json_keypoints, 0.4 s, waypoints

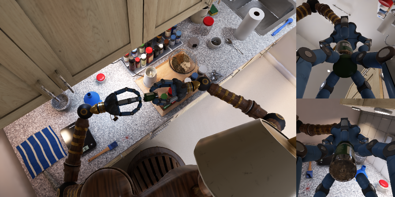R 478 -35 331, 0 100 0, 85 0 -53, 68, tips 0 -44 179, 44 0 179, 0 44 179, -44 0 179. L 478 58 330, 0 -100 0, 27 0 -96, 39, tips 0 28 178, 29 0 178, 0 -30 178, -29 0 179. Base. Camera 131 127 1333, 32 -12 -94, -25 -97 3
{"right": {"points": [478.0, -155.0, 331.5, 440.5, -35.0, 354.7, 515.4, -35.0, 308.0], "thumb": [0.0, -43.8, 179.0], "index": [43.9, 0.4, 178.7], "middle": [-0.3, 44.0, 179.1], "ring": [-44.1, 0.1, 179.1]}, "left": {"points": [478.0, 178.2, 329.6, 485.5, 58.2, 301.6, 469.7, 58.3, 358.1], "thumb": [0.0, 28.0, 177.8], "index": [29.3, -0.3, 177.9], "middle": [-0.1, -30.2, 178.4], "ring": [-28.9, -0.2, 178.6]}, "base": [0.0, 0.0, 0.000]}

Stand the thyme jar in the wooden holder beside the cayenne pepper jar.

{"right": {"points": [477.7, -172.0, 331.1, 440.2, -52.0, 354.4, 515.1, -52.0, 307.7], "thumb": [0.0, -44.6, 178.4], "index": [44.3, 0.3, 178.9], "middle": [-0.1, 43.9, 179.1], "ring": [-43.5, -0.3, 179.5]}, "left": {"points": [476.9, 189.3, 325.3, 480.9, 69.5, 303.1, 467.9, 69.3, 344.6], "thumb": [0.0, 0.0, 160.7], "index": [-13.9, -2.8, 147.8], "middle": [3.0, 12.8, 149.4], "ring": [11.9, 1.4, 150.7]}, "base": [0.0, 0.2, 0.000]}
